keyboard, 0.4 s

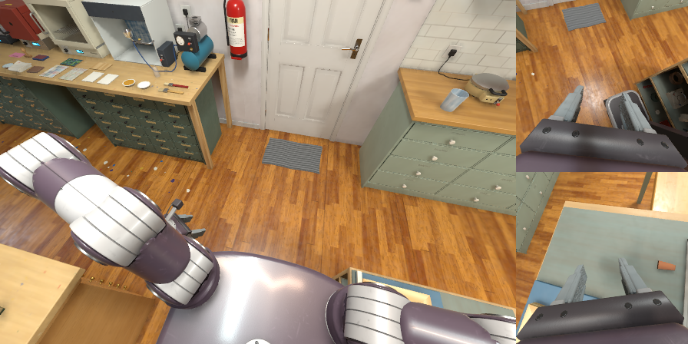R 715 822 -111, 59 80 9, 14 0 -99, 60. L -230 717 283, 39 82 42, 73 1 -68, 66. Base. Camera 930, 0 81 59, 100 0 0

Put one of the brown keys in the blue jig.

R> d7 f20 s95 e12 j1
